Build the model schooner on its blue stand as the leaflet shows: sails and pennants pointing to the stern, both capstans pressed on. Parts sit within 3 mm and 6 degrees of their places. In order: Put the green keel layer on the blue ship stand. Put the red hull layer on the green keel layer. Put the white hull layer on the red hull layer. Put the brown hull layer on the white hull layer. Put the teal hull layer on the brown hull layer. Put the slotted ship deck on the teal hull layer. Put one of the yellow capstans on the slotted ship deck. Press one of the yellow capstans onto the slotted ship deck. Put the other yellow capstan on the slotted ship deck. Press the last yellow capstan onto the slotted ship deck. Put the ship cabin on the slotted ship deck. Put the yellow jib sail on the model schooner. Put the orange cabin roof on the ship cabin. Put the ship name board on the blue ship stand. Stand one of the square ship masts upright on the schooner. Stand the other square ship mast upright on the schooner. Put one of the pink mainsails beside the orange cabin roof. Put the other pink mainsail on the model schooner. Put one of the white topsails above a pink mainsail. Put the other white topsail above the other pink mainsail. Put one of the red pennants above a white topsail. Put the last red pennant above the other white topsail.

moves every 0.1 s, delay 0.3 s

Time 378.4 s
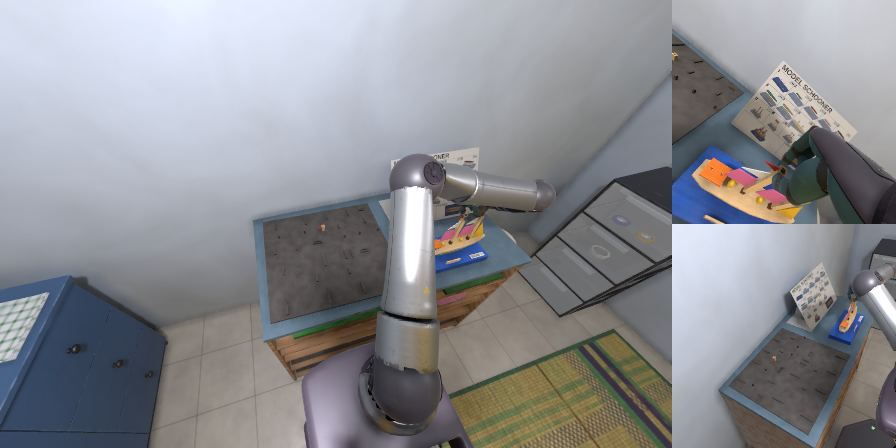C548 R610642389502600509474491596002t516534624i516558626m507545563r490543556l478542551e539568336 E484547

R492479500i499507500m500500504r500499504
R474479505t500497500i500504500m500497506r500497504l501498505
R454485510t499500500m499499506r500499506l501497504e460491495
R437493515499500501500m499500504r500500504l501498505e448493495
R429498517m500501504r500500504l500499504e443495493
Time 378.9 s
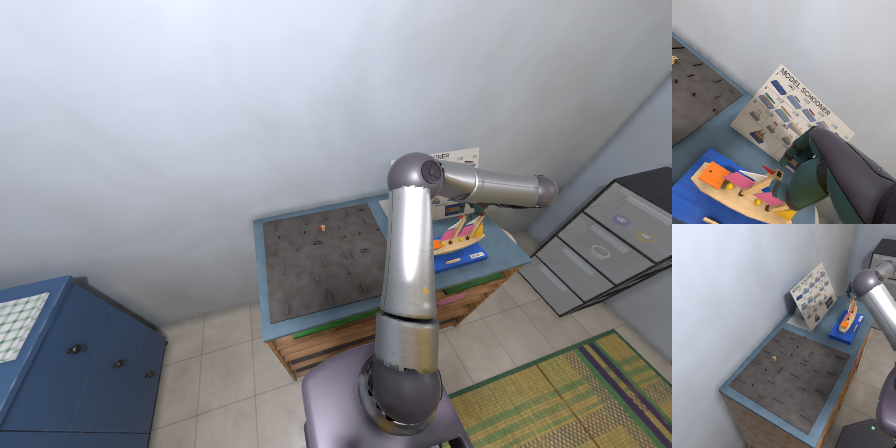C548 R607637389502600510474491596013t516527624i515566626m507544567r490541559l478541553e536565335 E484547

R427503518e444497491
R427506517499500501500r500500502e446499489
R427510517m500500502r500500501e448502489
R428512517r500500501e451505489
R428515517499500500500e453508490
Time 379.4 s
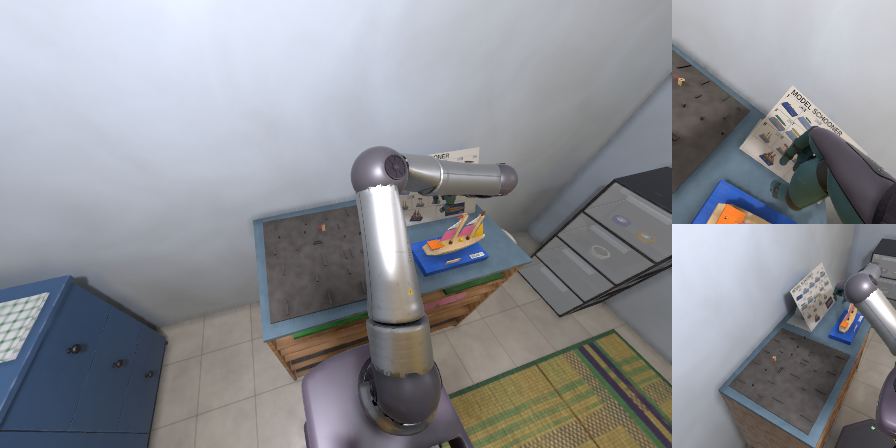C548 R582636396501600509474492596012t515527624i515566626m507543573r490541565l478539559e516561330 E484547

R429518517e456511491
R429521517499500500500e458514492
R430523517499500501500e461517493
R431525517e463520495
R432528517e465523496
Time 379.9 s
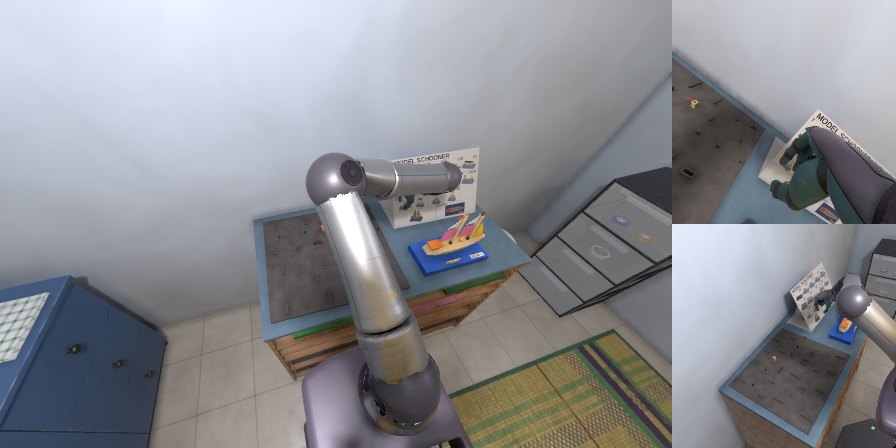C548 R553642404501600507474493596012t515527624i515566626m507543574r490540566l478539559e498561323 E484547

R433530517e467525498
R434532516e469528499
R434534516500500501500e471530501
R436536515499500501500e473533503
R437538515e474535504
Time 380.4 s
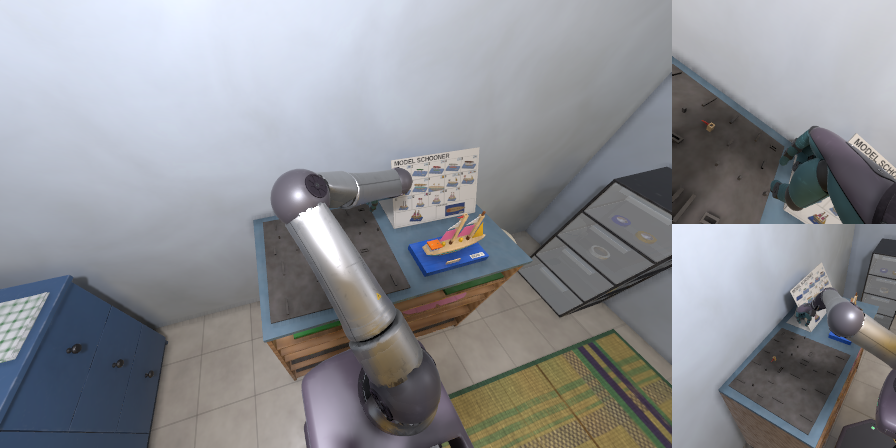C548 R526653411500600506474494596012t515527624i515566626m507543574r490540566l478539559e484567319 E484547

R438539515e476538505
R439541515e478540506
R441543514500500501500e481542508
R451544512e485541509
R462543508e490540512
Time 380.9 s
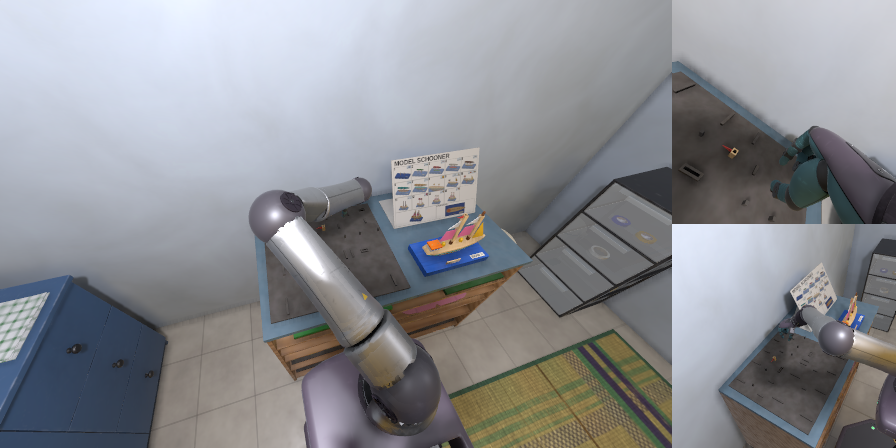C548 R501668417499600505474495596012t515527624i515566626m507543574r490540566l478539559e474577318 E484547

R478536505
R489528502
R497518500
R500512499
hold
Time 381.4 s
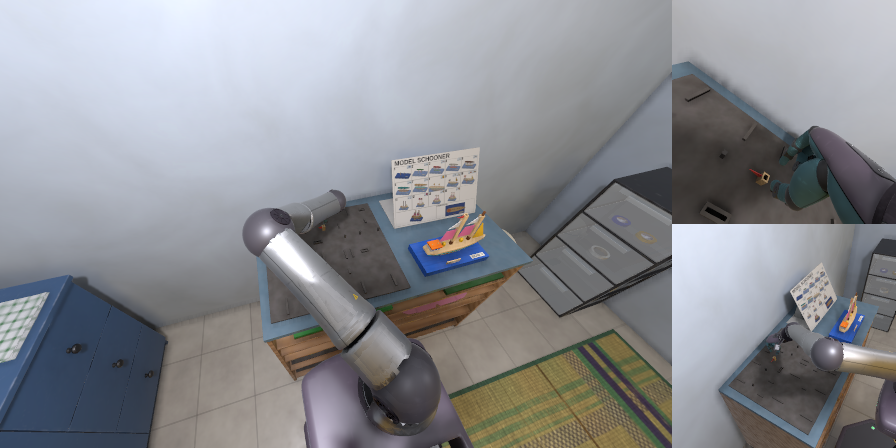C548 R487683421499600504474495596012t515527624i515566626m507543574r490540566l478539559e469588319 E484547

R502504498
hold
hold
hold
R503508498
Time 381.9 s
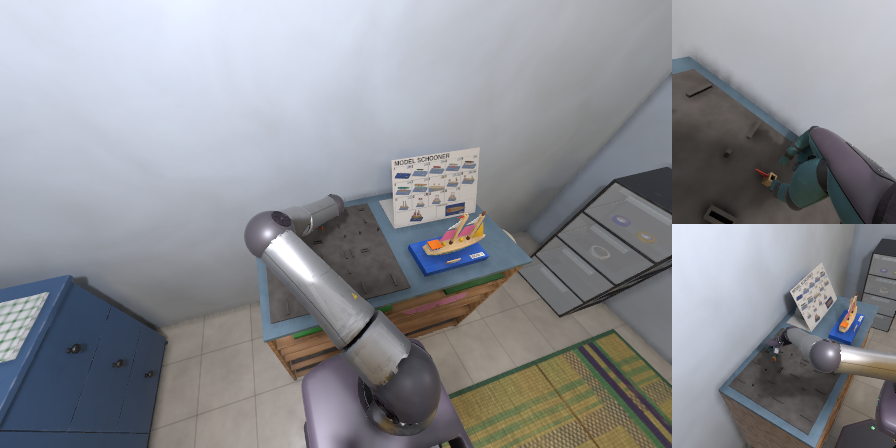C548 R486686421499600505474495596012t515527624i515566626m507543574r490540566l478539559e469590320 E484547

R503514498
R503520498
R503520498
R502517498
R502513498
R501508498
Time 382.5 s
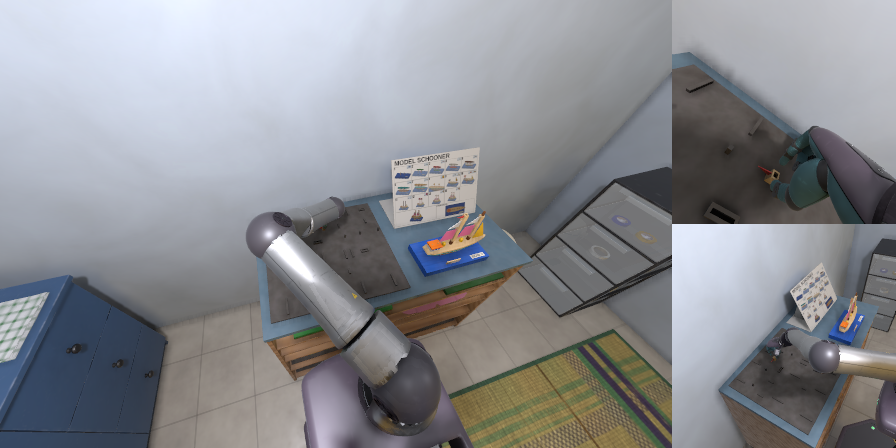C548 R487690421499600505474495596012t515527624i515566626m507543574r490540566l478539559e469593322 E484547

hold
hold
hold
hold
hold
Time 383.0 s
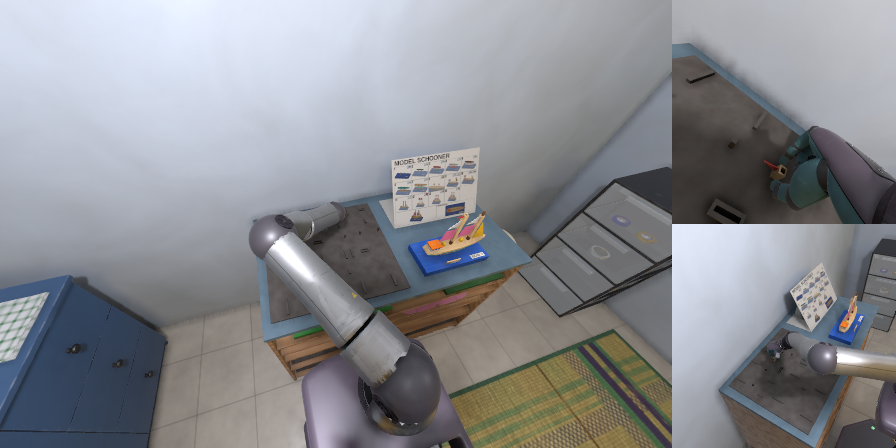C548 R487694421499600505474495596012t515527624i515566626m507543574r490540566l478539559e469595322 E484547

R502501498
R503501498
hold
hold
R502500498
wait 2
R500500499t500505500i500494500
hold
Rt500505500i500494500
Rt500505500i501494500
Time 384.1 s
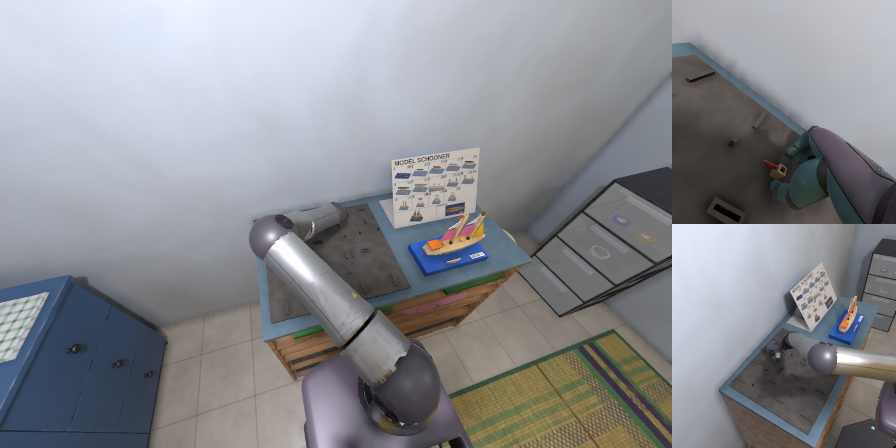C548 R487694421499600505474495596011t515528624i515565626m507543574r490540566l478539559e469595322 E484547

R501501498t500504500
Rt500501500i500498500
Rt500506498i501492497m500500499r500500499
R501501498t501512496i502486495m500500497r500500497l501501498
Rt502514495i503485494l501501497
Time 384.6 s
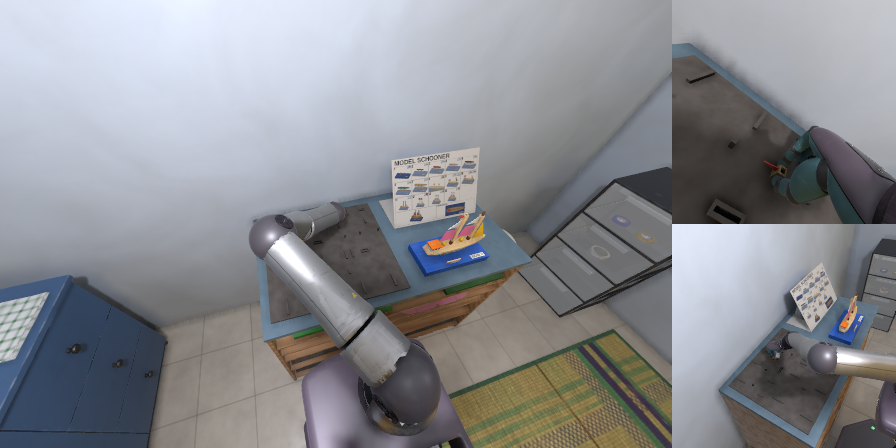C548 R487694421499600505474495596002t515533625i516559626m507543574r490540566l478539559e469595322 E484547

R501499498t502515495i503484494m500500497r500500497
R501494498t502516494i503484493m500500497r500500497l501500498e502507505
R501487498m500500497r500500497l500500498e502502503
R501479498i502484493m500500497r500500497l500500498e502497501
R502474498
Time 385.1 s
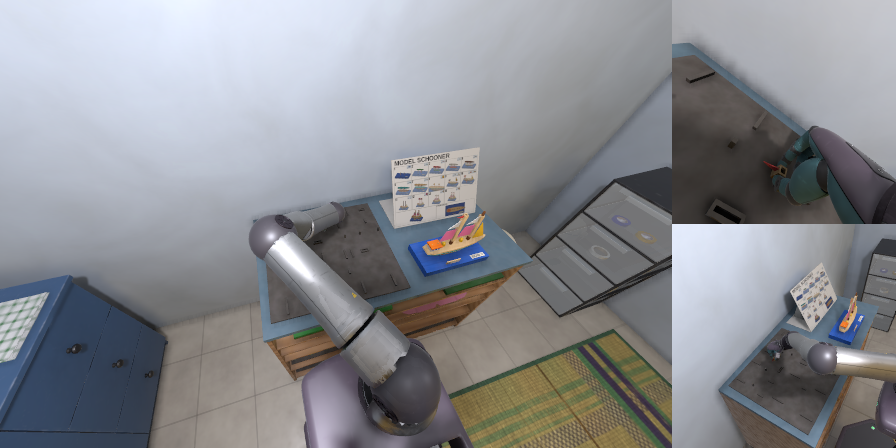C548 R487694421499600505474495596000t515535624i517557626m507543570r490541562l479540556e469595322 E484547

R509473497m500500497r500501497l500501498
R519474496
R537475492499500500500i503484494m500500497l500501498
R552475489m500500497r499501498l500501498e518489513
R564474487
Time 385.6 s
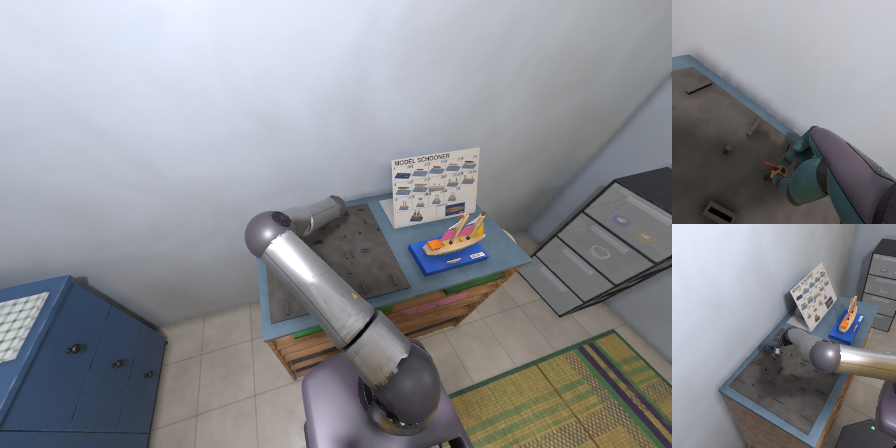C548 R488684421499600505474495596001t515535624i516557625m507543566r490541558l479540553e469589320 E484547

R569474486
R571474485m500502499r500501499
R572474485500499499500e529491519
R572474485e531493520
R571474485e532495520
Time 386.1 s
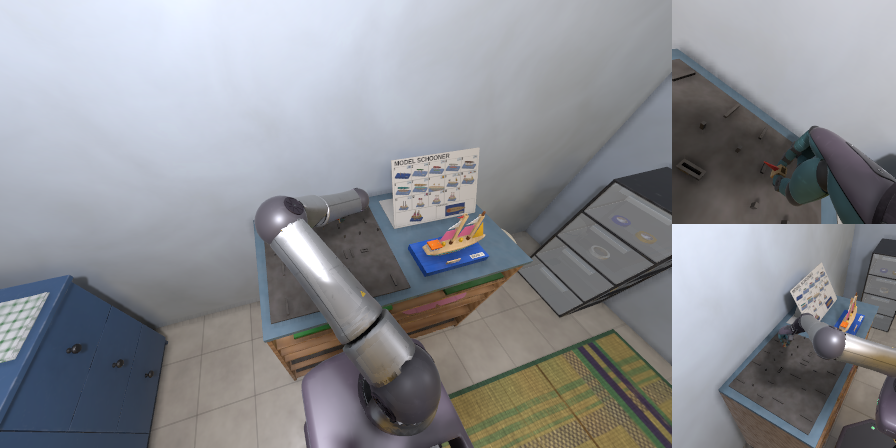C548 R511674417499600504474496596001t515535624i517557625m507544563r490542556l478542551e477580324 E484547

R571474485500500500500e535494520
R571474485e537495520
R572474485e539496520
R572474485e541498519
R571474485e543499519
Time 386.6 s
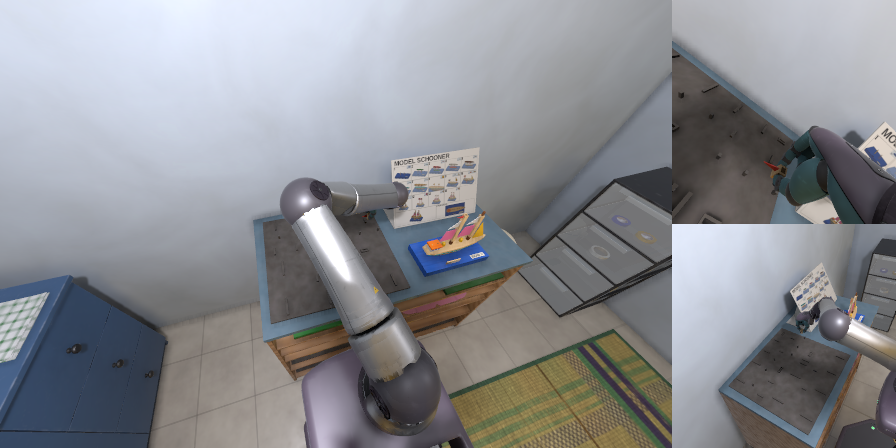C548 R538664411499600504473495596001t515535624i517557625m507545562r490543556l478542551e490575329 E484547

R571474485e544501518
R571474485t503515495e545502517
R571474485500500499500e547503515
R571474485e549504514
R570474485e551505512
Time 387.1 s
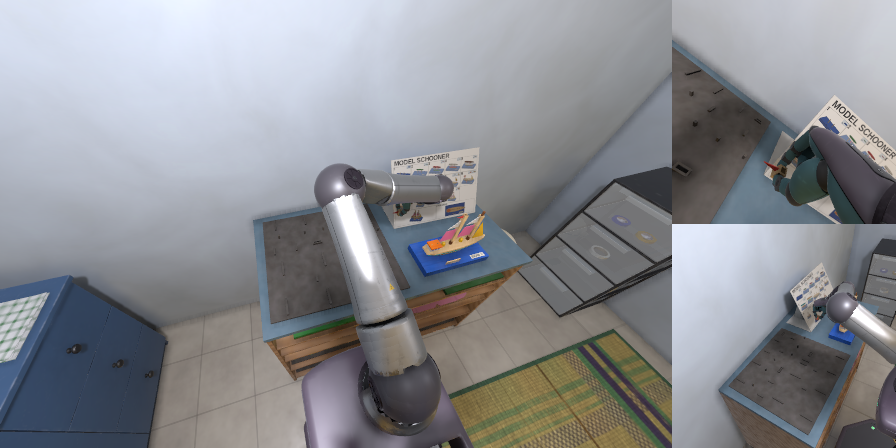C548 R566654406499600504473496596001t515535624i517557625m507545562r490543556l478542551e506572335 E484547

R570474485e553506510
R570474485501500500500e554508508
R570474485e556510506
R570474485e558512504
R570474484e560513500
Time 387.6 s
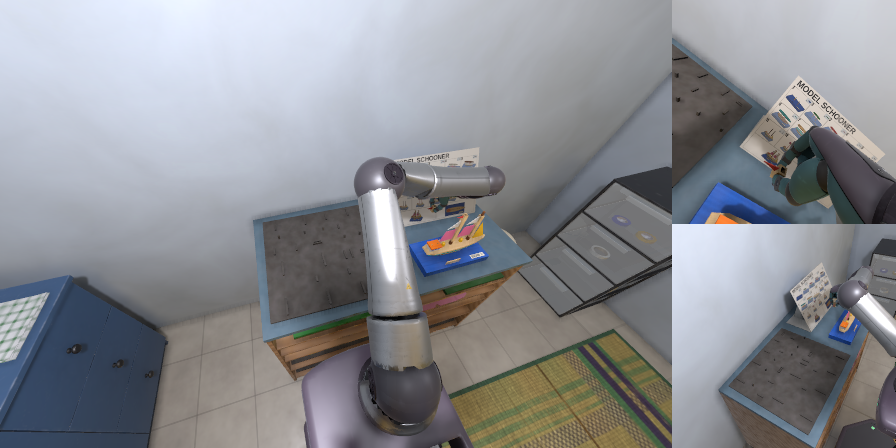C548 R594643401500600504473496596001t516535624i517557625m507545562r490543556l478542551e526571338 E484547

R569475485500499499500e561515497
R562484486e556517496
R552494488e548519496
R534506491e532518499
R518513494
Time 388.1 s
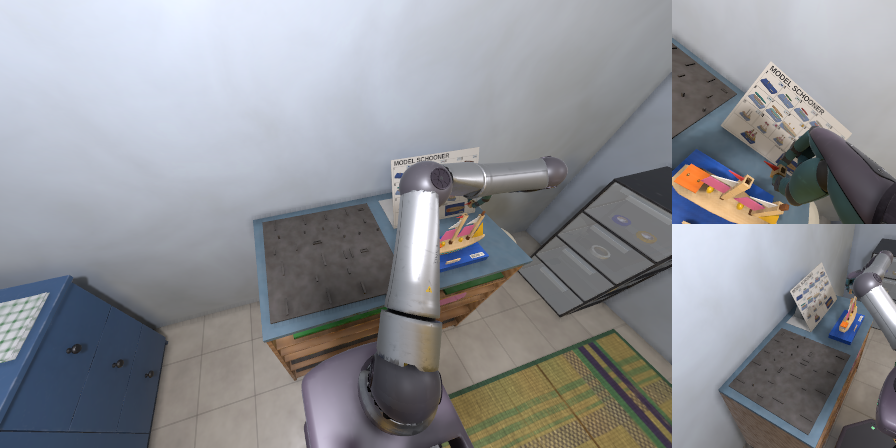C548 R621633396500600505472496596001t516535624i517557625m507545562r490543556l478542551e550574338 E484547

R506512497
R501508498
hold
hold
hold
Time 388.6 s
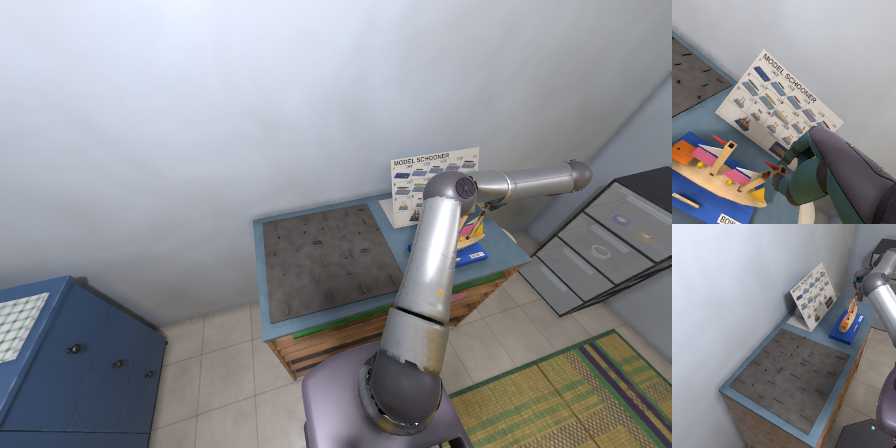C548 R630636394500600505472496596001t516535624i517557625m507545562r490543556l478542551e558578337 E484547

hold
hold
hold
R497500498
hold
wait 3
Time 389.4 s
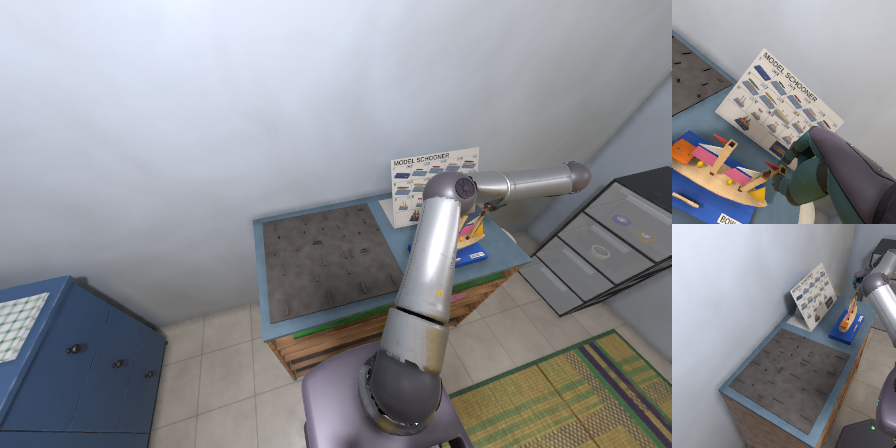C548 R629636394501600505472496596001t516535624i517557625m507545562r490543556l478542551e558578337 E484547

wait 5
R498500498501501499500
R497501498502501498500
R496501498502501498500
R496502498502501498500
hold
R498501498
hold
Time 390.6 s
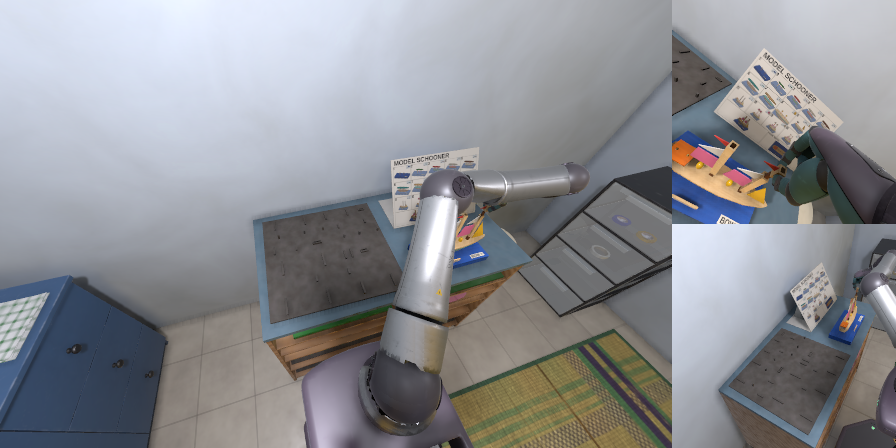C548 R629637394502600506473494596001t516535624i517557625m507545562r490543556l478542551e555577337 E484547

R499500498500500499500
hold
hold
hold
hold
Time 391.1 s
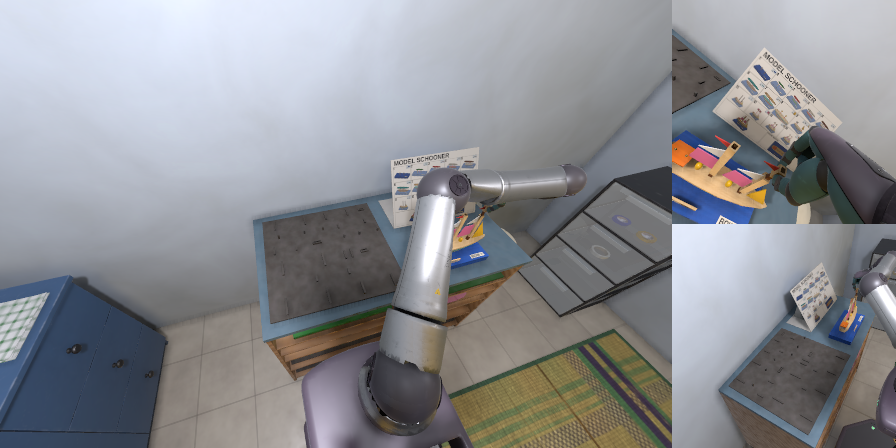C548 R628637394504600507474494596001t516535624i517557625m507545562r490543556l478542551e554576337 E484547

hold
Rt503516495
hold
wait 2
R498501498
R498502499
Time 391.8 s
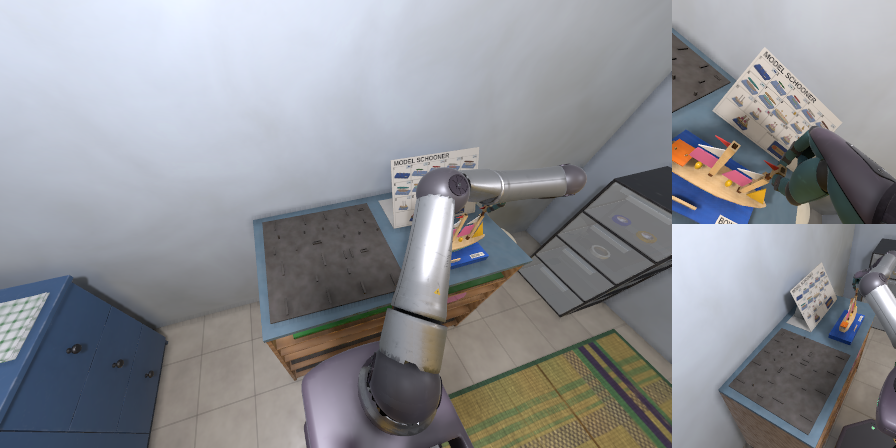C548 R628637394504600507473494596001t516535624i517557625m507545562r490543556l478542551e554576337 E484547

R499503499
R499504499
R500505498
hold
hold
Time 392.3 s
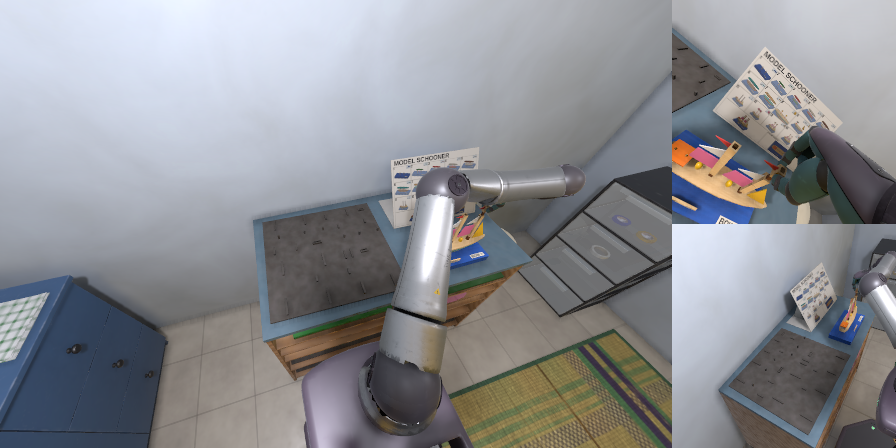C548 R628638394504600507473494596001t517535624i517557625m507545562r490543556l478542551e554576338 E484547

R499501498
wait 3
R499504499
R500508499
R500511499
R501511499
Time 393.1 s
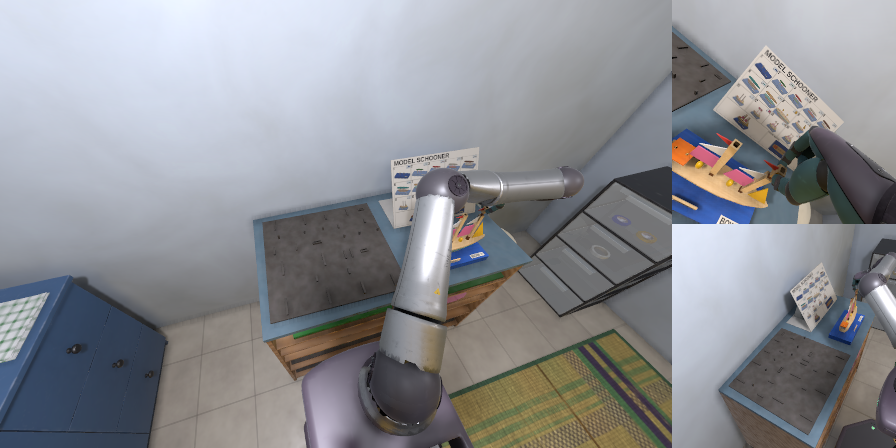C548 R628639394504600507473494596001t517535624i517557625m507545562r490543556l478542551e554577338 E484547

R502508499
R504505499
R507502500
R508501500
R508500501
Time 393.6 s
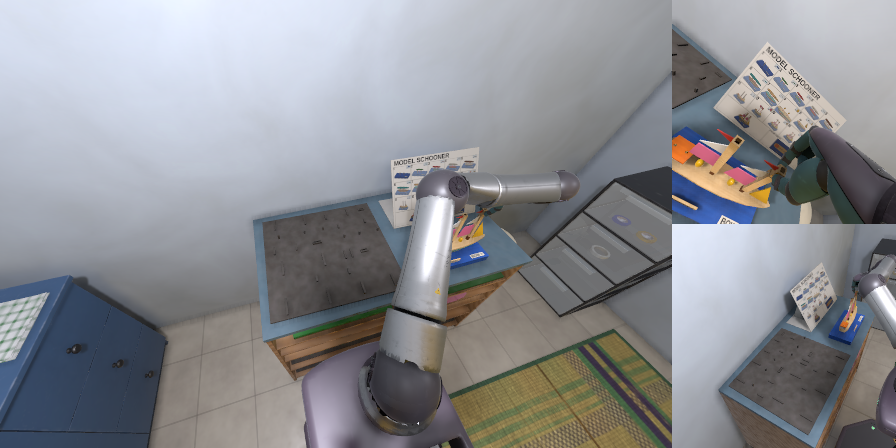C548 R629642395504600507473494596001t517535624i517557625m507545562r490543556l478542551e555578338 E484547

R506500501e506512504
R504500500
R502500499501500500500
R498500497
R495500497
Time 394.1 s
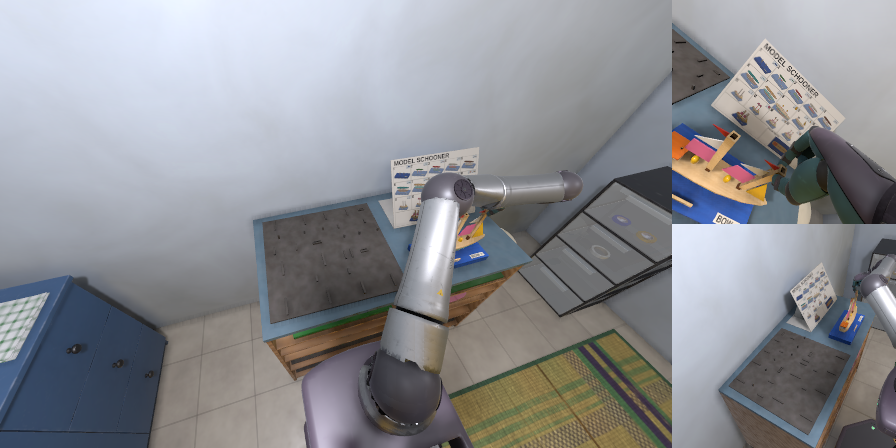C548 R631642395504600507473494596001t517535624i517557625m507545562r490543556l478542551e558580338 E484547

R494500497
R495500497
hold
hold
hold
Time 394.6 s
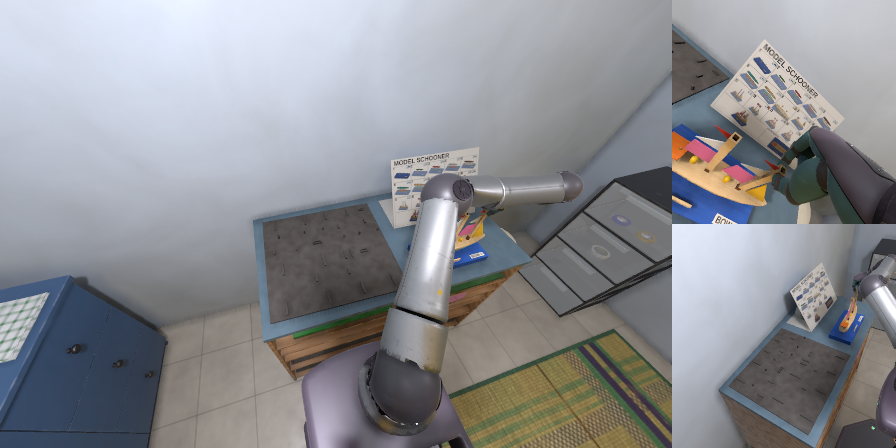C548 R631642395504600508473493596001t517535624i517557625m507545562r490543556l478542551e557580338 E484547

Rt501512496i501487495
R499499499t500504499i500496499
R499498499t500499500i500501500
R499496498t500497500i500503500
R499489498t500495500i500505500
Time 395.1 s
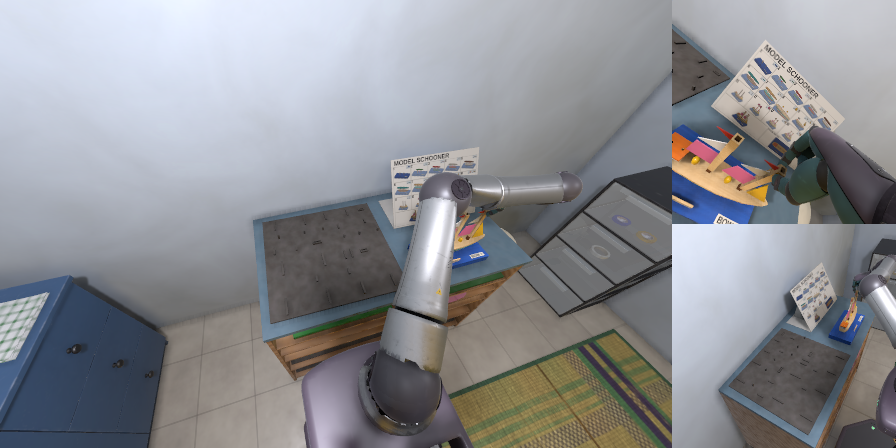C548 R631642395504600508473494596002t517535624i516557625m507545562r490543556l478542551e557580338 E484547

R500481495t500484500i500517500m500498504r500500503l500500503
R504477482t499487500i499514500m500497505r500499503l500499503
R508478467t499492500m500500506r500498507l501498506e502491495
R512483452m499500506r500499503e504490493
R515487445m499500506r500500502l500500503e506491493
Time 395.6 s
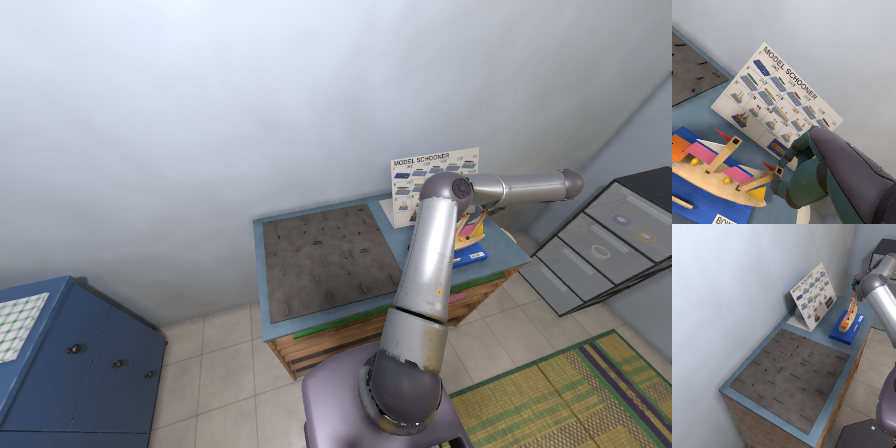C548 R631639395504600508473494596018t516524625i516569626m507544565r490542557l478541552e557577337 E484547

R515491446r500500502l500500502e508492492
R512493452e507494494
R509495462m500500501r500500502
R506496473r500500502l501500501
R503498484
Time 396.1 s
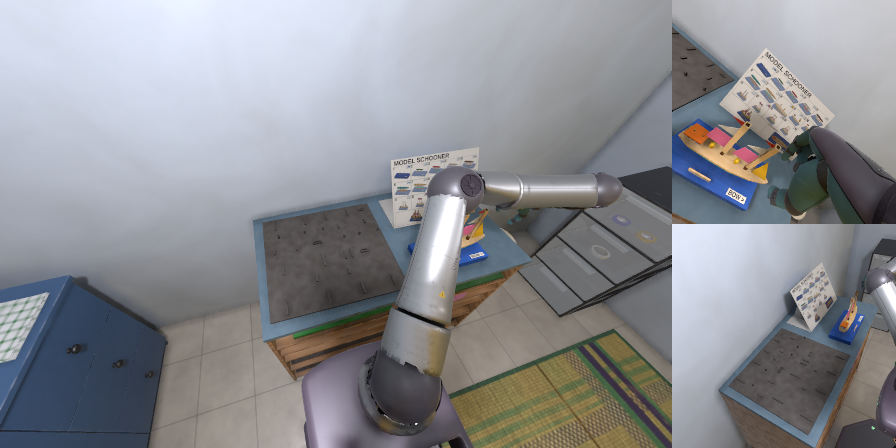C548 R636632377504600508473493596024t515519624i515575626m506543573r490541563l478540558e560572333 E484547

hold
Rr500499501
R500500497
hold
hold
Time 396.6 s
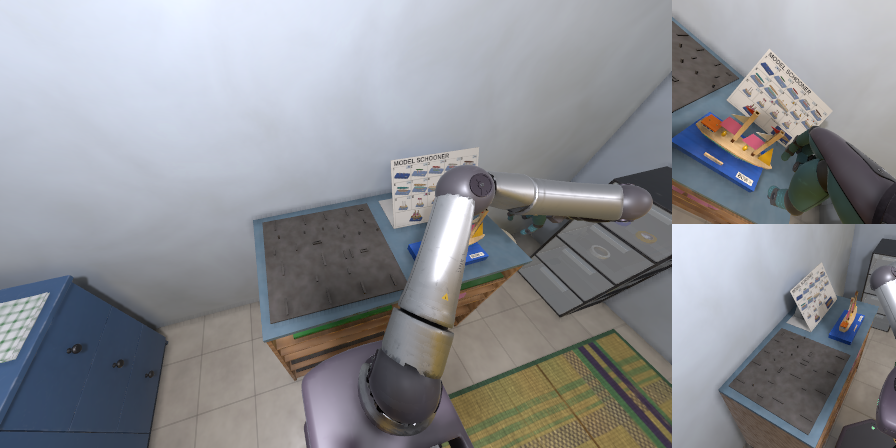C548 R638631369504600508473493596024t515519624i515575626m506543574r490541565l479540559e561571332 E484547

hold
hold
hold
hold
hold
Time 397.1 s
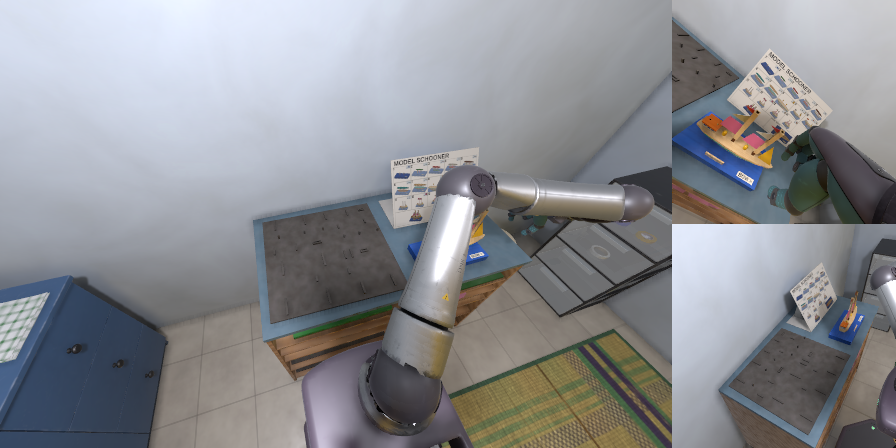C548 R638631369504600508473494596024t515519624i515575626m506543574r490540566l479540559e561571331 E484547

hold
hold
hold
hold
hold
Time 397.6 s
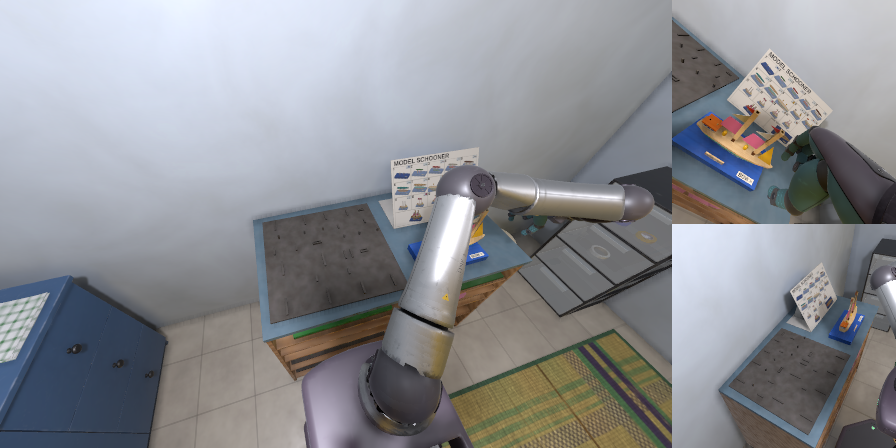C548 R638631369504600508473494596024t515519624i515575626m506543574r490540566l479540559e561571331 E484547

done
